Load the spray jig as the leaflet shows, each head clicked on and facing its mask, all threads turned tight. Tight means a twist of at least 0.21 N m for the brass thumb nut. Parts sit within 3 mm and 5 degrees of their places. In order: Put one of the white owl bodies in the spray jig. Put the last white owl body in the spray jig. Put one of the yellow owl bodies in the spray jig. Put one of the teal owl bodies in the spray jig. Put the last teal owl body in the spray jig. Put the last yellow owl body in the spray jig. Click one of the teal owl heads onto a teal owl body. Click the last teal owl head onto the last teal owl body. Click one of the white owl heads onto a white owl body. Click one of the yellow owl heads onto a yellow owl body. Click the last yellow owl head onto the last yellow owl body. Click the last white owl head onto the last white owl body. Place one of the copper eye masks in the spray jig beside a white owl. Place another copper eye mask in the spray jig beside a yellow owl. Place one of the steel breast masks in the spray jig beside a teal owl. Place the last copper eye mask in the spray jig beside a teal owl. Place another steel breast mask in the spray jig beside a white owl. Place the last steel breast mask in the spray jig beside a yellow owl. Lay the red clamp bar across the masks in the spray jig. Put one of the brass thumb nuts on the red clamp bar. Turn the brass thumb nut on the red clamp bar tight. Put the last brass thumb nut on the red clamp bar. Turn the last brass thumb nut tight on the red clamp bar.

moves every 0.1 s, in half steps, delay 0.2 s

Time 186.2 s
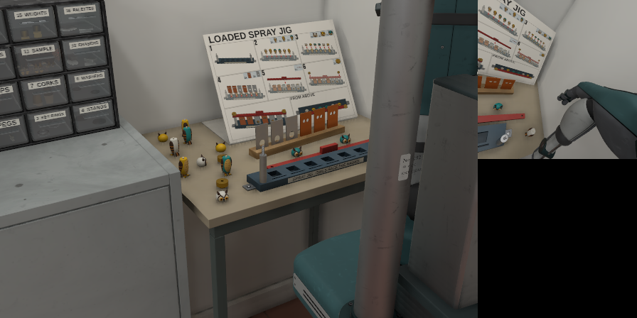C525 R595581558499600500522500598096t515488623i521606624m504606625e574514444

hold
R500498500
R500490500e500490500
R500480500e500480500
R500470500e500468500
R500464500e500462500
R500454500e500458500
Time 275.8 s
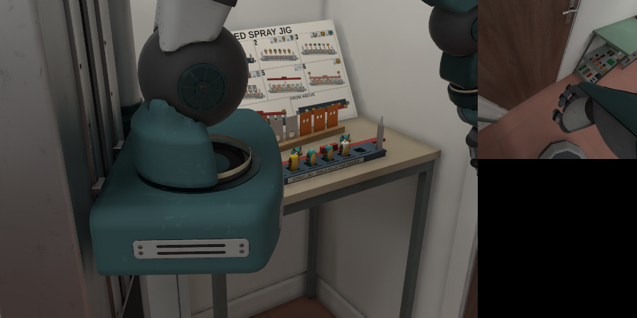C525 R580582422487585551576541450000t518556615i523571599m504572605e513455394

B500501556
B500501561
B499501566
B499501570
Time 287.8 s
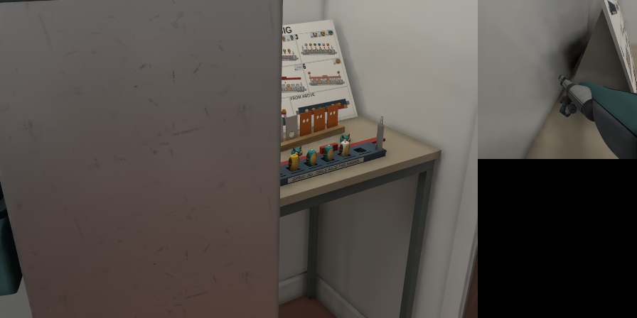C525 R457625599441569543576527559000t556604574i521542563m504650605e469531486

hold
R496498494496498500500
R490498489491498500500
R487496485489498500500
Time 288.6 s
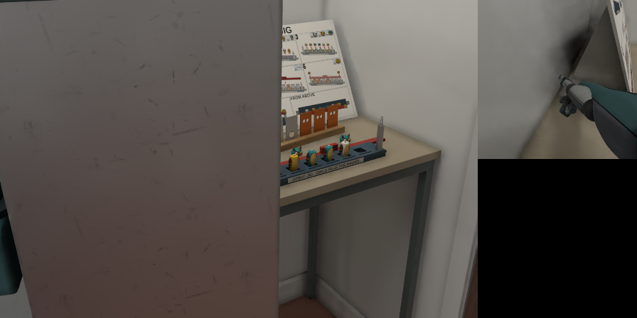C525 R455624596441573535575533557000t556604574i521542563m504650605e467528486

R486496487487498499500
R487496485487498499500
R487498485487498499500
R487498485487498499500
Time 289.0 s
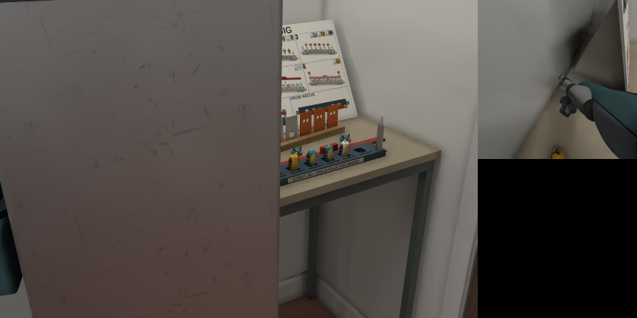C525 R452624592441576527574538555000t556604574i521542563m505650605e466526485

R488498488489498500500
R492498492494498499500
hold
R498500499
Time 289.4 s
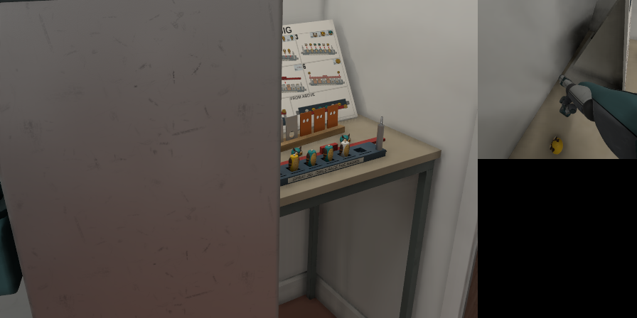C525 R449623590441578521574542553000t556604574i521542563m505650605e465526485

hold
hold
hold
hold
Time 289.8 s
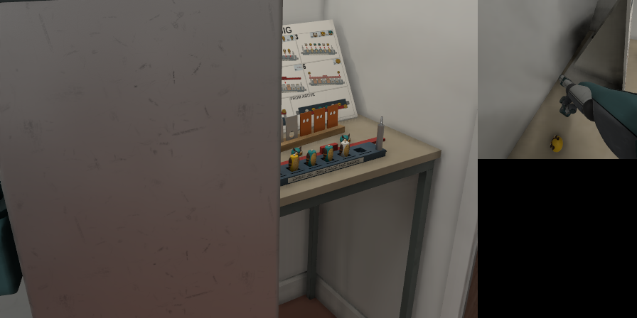C525 R449623590441578521574542553000t556604574i521542563m505650605e465526485

R505500502496500500500
R509498504494502499500
R507498499494502499500
R500498491496500500500
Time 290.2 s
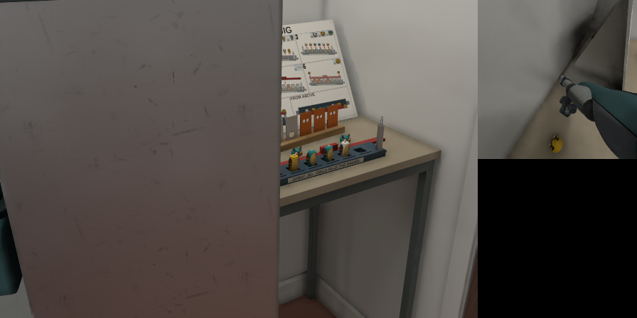C525 R450623590441578519574543552000t556604574i521542563m505650605e465527485

R494498484496498500500
R493498482496498500500
R492498483496498500500
R490500483496498500500
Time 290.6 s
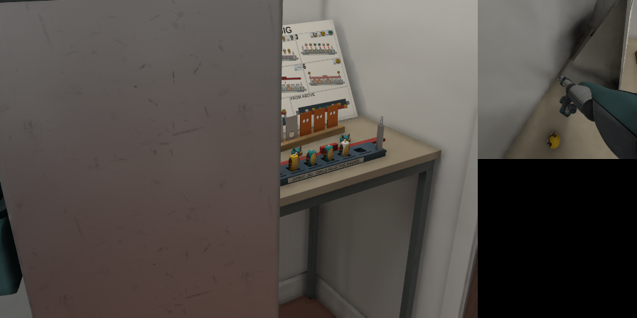C525 R450623587441579516574544551000t556604574i521542563m505650605e465525485

R490500483496498500500
R491500481496498500500
R492498483496498500500
R493498486496498500500
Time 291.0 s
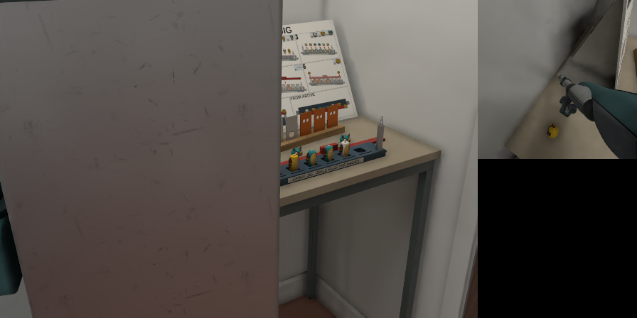C525 R448623583441580513573546550000t556604574i521542563m505650605e464522485

R495500491
hold
hold
hold
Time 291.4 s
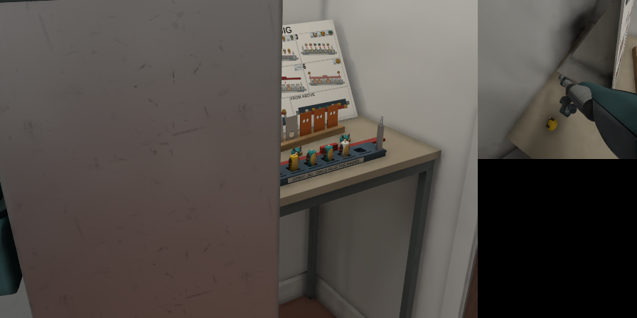C525 R447623581441580511573547550000t556604574i521542563m505650605e464520484

R497500492
R494498484
R490498478498498499500
R489498480
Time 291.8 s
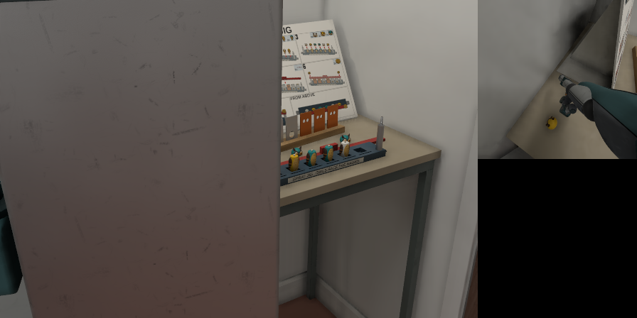C525 R446623580441580511573547550000t556604574i521542563m505650605e463518484

R487500479498498499500
R487500479498498499500
R487498479498498499500
R490496483498498499500
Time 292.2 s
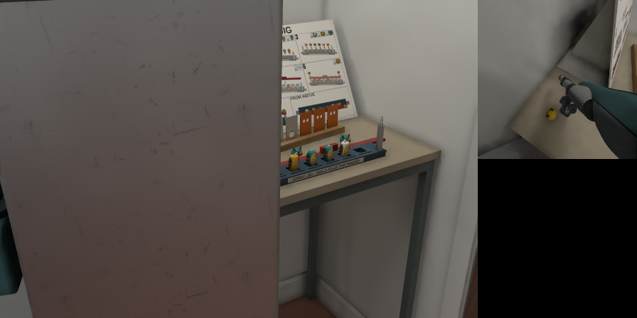C525 R444623576441580509572547551000t556604574i521542563m505650605e462515483

R496486489501494498500
R502476495503492497500
R505468494509488495500
R506466492509486495500
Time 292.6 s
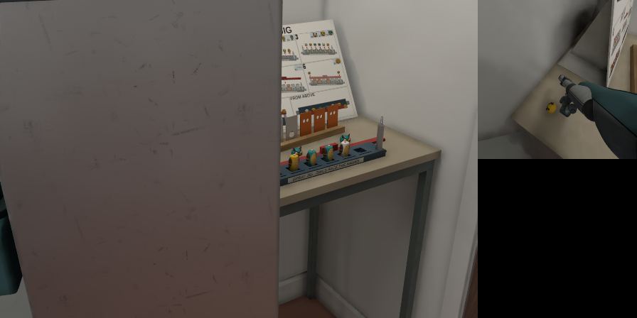C525 R443620573442581508571546554000t556604574i521542563m505650605e462510482

R503478493
hold
R500500500500500500500
hold
